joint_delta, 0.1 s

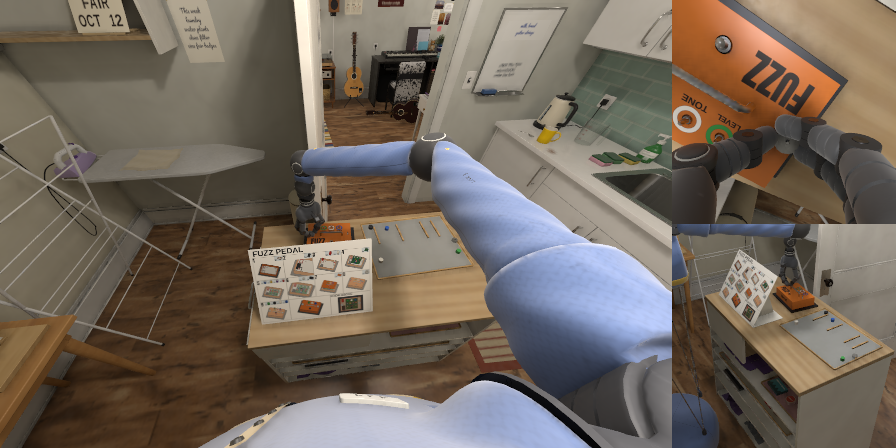R joints 81 13 -103 75 -74 -5 39, 837 13 82, 0 -1 -100, -38 92 -1, 6, tips 0 -18 176, 15 1 173, -15 21 178. Torso joints 873. Base. Camera 139 -14 868, 68 -9 -73, -13 -99 0

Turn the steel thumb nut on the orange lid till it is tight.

R508499486504510509505494t500499500i500501500m500501500
